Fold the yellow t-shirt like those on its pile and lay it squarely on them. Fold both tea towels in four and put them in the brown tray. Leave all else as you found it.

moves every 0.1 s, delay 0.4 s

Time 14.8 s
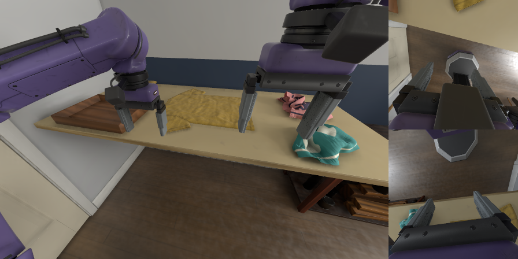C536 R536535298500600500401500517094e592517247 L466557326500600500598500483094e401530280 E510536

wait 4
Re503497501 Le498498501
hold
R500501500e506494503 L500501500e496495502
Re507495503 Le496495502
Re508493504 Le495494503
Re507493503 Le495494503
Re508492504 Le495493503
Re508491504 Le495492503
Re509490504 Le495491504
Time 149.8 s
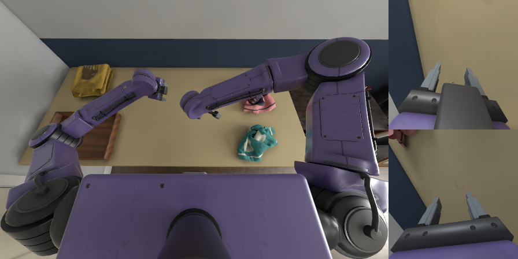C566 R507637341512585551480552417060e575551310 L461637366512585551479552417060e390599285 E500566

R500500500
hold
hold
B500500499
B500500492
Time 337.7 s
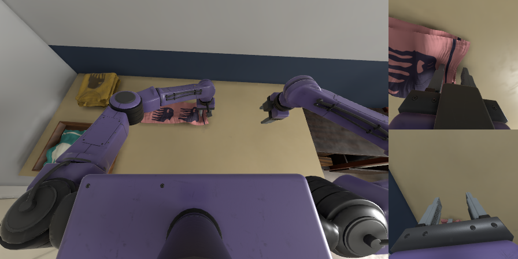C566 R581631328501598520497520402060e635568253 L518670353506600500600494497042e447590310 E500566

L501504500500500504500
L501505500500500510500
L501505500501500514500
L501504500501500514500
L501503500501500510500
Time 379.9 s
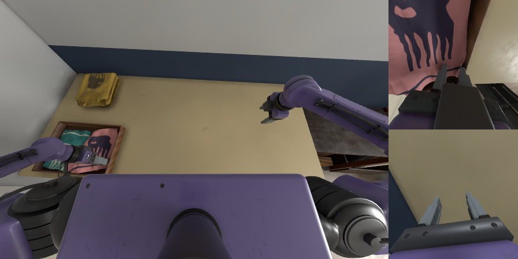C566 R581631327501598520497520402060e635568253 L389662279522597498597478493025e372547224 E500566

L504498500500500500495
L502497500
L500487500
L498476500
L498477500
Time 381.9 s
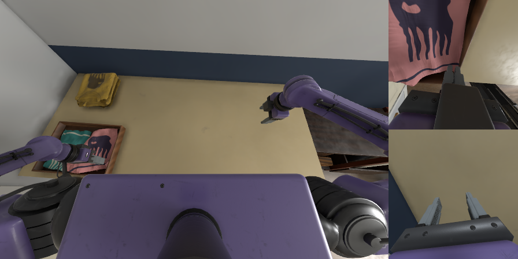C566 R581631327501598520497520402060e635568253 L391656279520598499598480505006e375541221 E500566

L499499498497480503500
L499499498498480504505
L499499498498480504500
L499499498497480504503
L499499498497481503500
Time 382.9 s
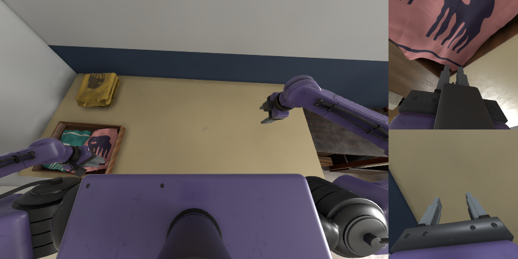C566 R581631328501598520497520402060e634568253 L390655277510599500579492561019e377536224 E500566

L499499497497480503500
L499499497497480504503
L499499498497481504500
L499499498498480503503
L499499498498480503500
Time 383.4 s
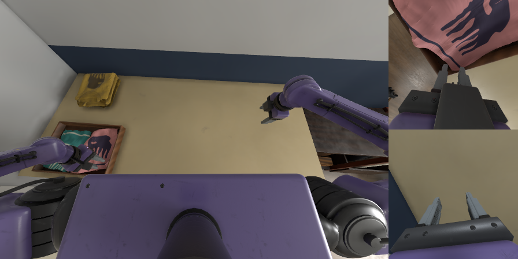C566 R581631327501598520497520402060e634568253 L390654276506600498557498582027e378533226 E500566

L499499497497480503500
L499499497497481503500e501496508
L500499498497482503500
L500499499498487502500
L500499500499493501503
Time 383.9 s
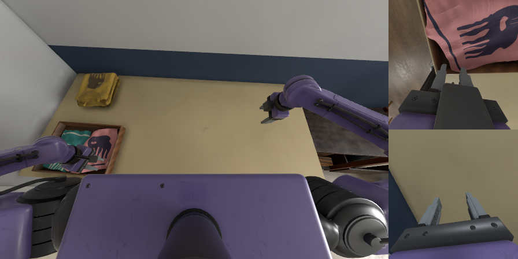C566 R581631327501598520497520402060e634568253 L389654275502600496530504595033e378532228 E500566

hold
hold
hold
hold
hold
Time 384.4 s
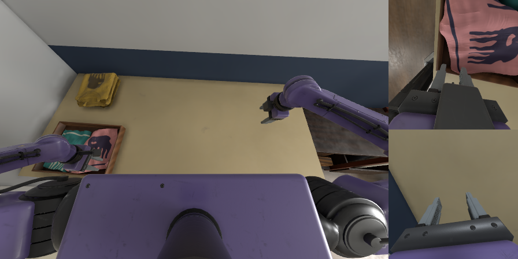C566 R581631327501598520497520402060e634568253 L389653274500600492507508599036e378531230 E500566

L501510499
L501521499
L501529498
L500531499
L500531499
L501530499
L501520501
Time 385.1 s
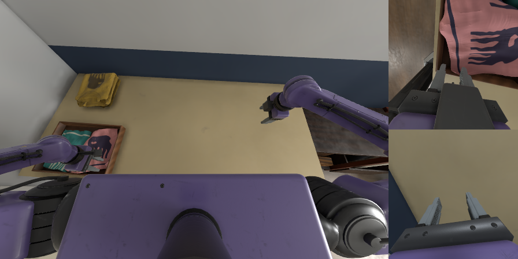C566 R581631328500598520497520402060e634568253 L389656274500600492507508599036e377533232 E500566

L500510503500500501494
L500505503
L500505504499500500491
L500505504
L499505504499500499494
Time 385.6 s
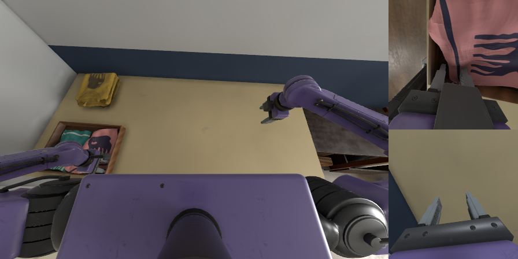C566 R581631328500598520497520402060e634568253 L390668274500600492507508599036e372543236 E500566

L499505505
L499504504499500499495
L499504505
L499504505499500500494
L499504505500500500494e499503505
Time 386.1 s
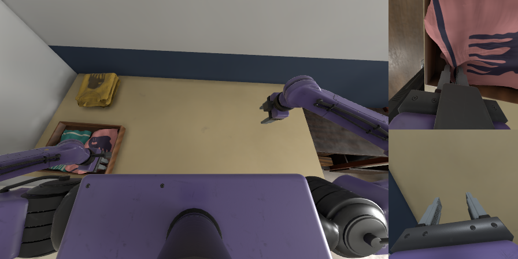C566 R581631328500598520497520402060e634568253 L389668276499600493507507599018e371545237 E500566

hold
hold
hold
hold
hold
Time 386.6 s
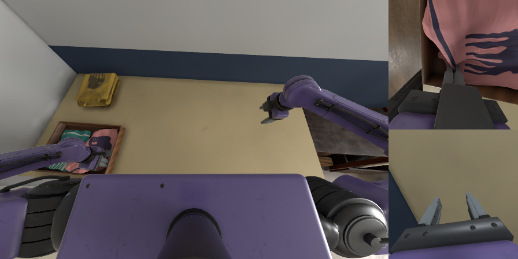C566 R581631328500598520497520402060e634568253 L389668278499600492507508599006e370546237 E500566

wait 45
L499503501
L498492501
L496479501500500499490
L494462503
L494453504
L497462503
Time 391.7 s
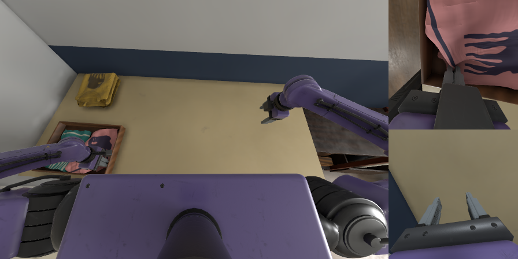C566 R581631328500598520497520402060e634568253 L389668278499600492507508599006e370545238 E500566

hold
L500495500
hold
hold
hold
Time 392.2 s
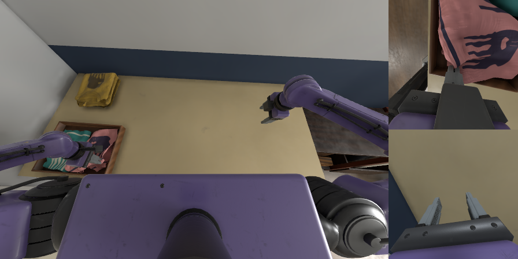C566 R581631328501598520497520402060e634568253 L388654279499600493507507599002e376534232 E500566

hold
hold
hold
L499495504
L498489507499500500500
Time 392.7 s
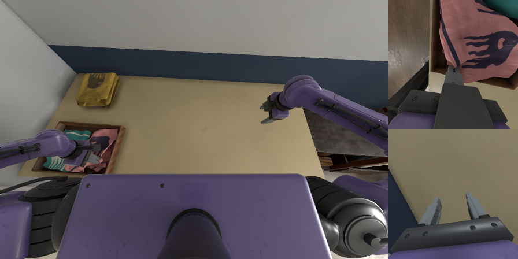C566 R581631327501598520497520402060e635568253 L388653279500600492507508599002e377533231 E500566

L497481512e504493501
L498476515498500500500
L497474517498500500500
L497473517498500500500
L496473517498500500500
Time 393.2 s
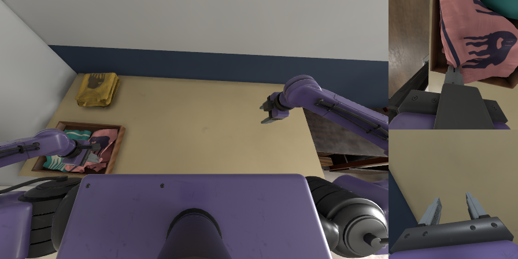C566 R581631327501598520497520402060e635568253 L388651280500600492507508599002e377533230 E500566

L497473516498500500500
L496474517497500500500
L496474517
L497477515498500500500
L498481512
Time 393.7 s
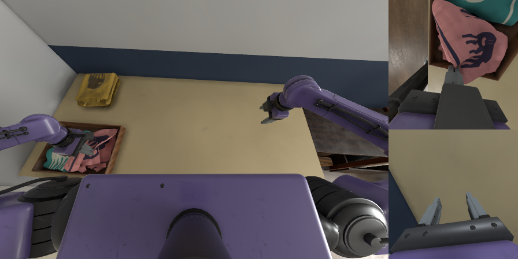C566 R581631327501598520497520402060e635568253 L386641286499599489507511599002e379530230 E500566

L498486508499500500500
L499490506499500500500
L499494504
hold
hold
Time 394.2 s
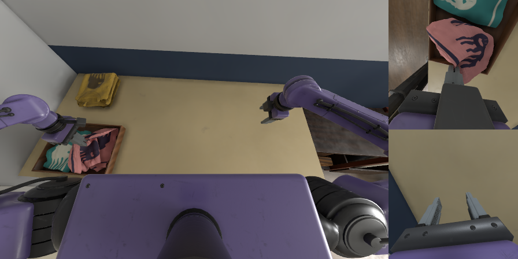C566 R581631327501598520497520402060e635568253 L385630293499599486507514599002e380529231 E500566

hold
hold
Le494511494
Le488524488
Le484534484
Le485536485
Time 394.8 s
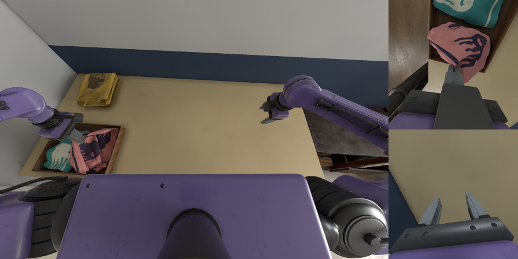C566 R581631327501598520497520402060e635568253 L384627295499599485507515599002e380529232 E500566

Le486537486
Le488536488
L501500500e490534490
Le492531492
Le494529495
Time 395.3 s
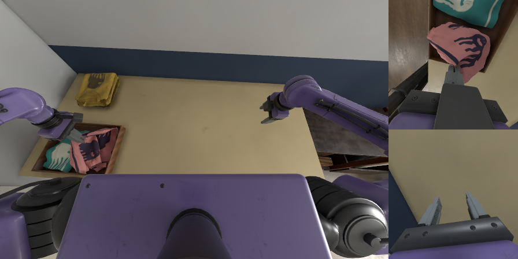C566 R581631328500598520497520402060e635568253 L384627295499599486507514599002e375538227 E500566

Le495528495
Le496528496
Le497526497
L501500500499501500500e497525498
Le498523500
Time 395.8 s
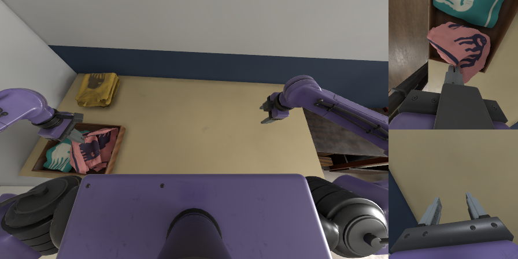C566 R581631328500598520497520402060e635568253 L384627295499599486507514599002e371552222 E500566

L500500500e498523499
Re500499500 Le499524498
Le501525499
Le501525500
Le501523499
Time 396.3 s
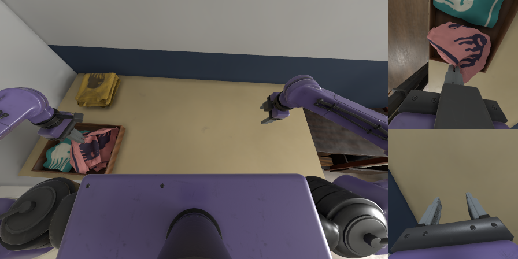C566 R581631328500598520497520402060e635568253 L384627295499599485508515599002e370565221 E500566

Le502525501
L500497501500502500500
L501491505501505500500e500512504
L501483509502510499500
L501476513504514498500
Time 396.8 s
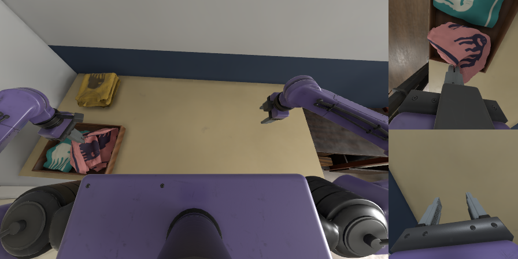C566 R581631327501598520497520402060e635568253 L384627295499599485507515599002e370576221 E500566

L501471515504518498500
L501469516505519498500
L502469516504520498500
L502469517505520497500
L502469517504520497500
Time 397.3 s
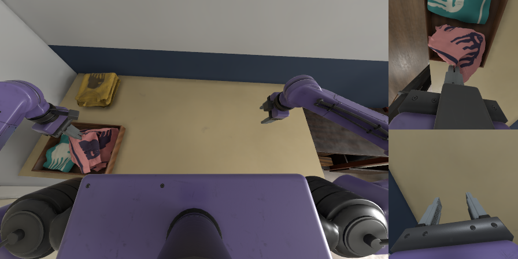C566 R581631327501598520497520402060e635568253 L384621298499599488519512597002e370578222 E500566

L502469517505520497500
L503468516505519498500
L503468516505519498500
L504469515505519498500
L504469515504520498500
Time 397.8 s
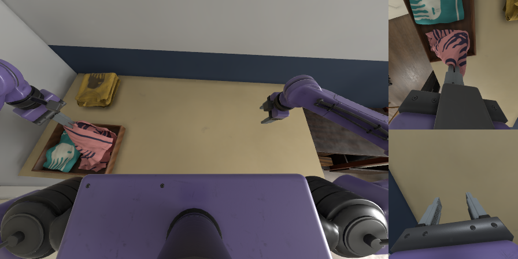C566 R581631328501598520497520402060e635568253 L385607306500600496550504586002e368575230 E500566

L505469515504520498500
L506469515502520500500
L507469515501520502500
L507470515499520504500
L508470515499520505500
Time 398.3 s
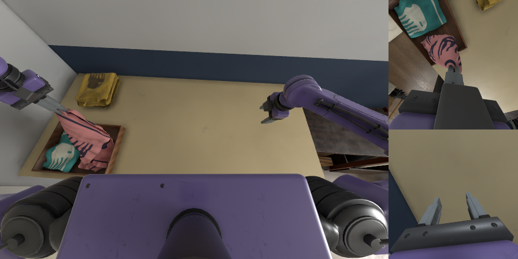C566 R581631328501598520497520402060e635568253 L387594312503600501571497570002e367573235 E500566

L509470515499520504500
L510470514499520504500
L510470514499519504500
L510470513499519505500
L510471513500519505500
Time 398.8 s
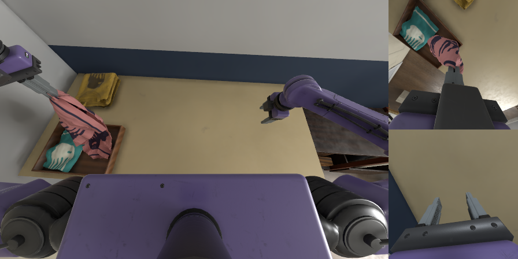C566 R581631327501598520497520402060e634568253 L390580319499600501590501544002e367564248 E500566

L512472513500520505500
L513473513499520504500
L515474513499520504500
L516475513499519504500
L517476514500519505500
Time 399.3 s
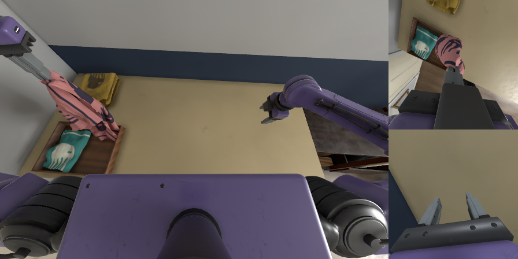C566 R581631328501598520497520402060e634568253 L394567325493600501598507516002e371552256 E500566

L518477514500519505500
L518478514501520505500e514478512
L519479513503519506500e513481510
L520480513504519506500e512484509
L522482513505519507500e512487510
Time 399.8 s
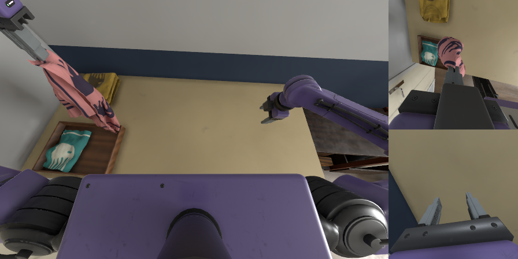C566 R581631327501598520497520402060e635568253 L401557330487599502599513490002e375543261 E500566

L523483514505519507500e512488510
L524484514505519507500e512489510
L524485513505518507500e511490509
L525486512505518506500e511491509
L526487511505518506500e511491508
